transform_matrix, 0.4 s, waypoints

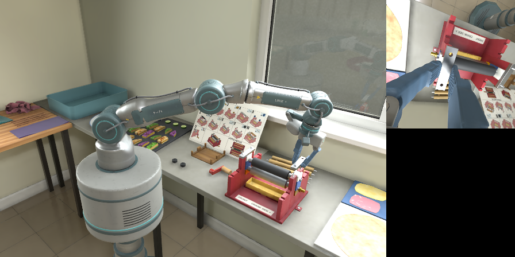R -418 -575 217, 17 6 -98, 94 29 18, 21. Base. Camera -1060 299 838, 77 -48 -43, -53 -85 0
matrix: -0.296 0.941 0.166 -0.418 0.955 0.290 0.059 -0.575 0.008 0.176 -0.984 0.217; gripper: 0.021
base: 0.000 0.000 0.000

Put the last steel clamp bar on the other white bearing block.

matrix: -0.286 0.945 0.159 -0.419 0.958 0.281 0.057 -0.576 0.009 0.169 -0.986 0.212; gripper: 0.010
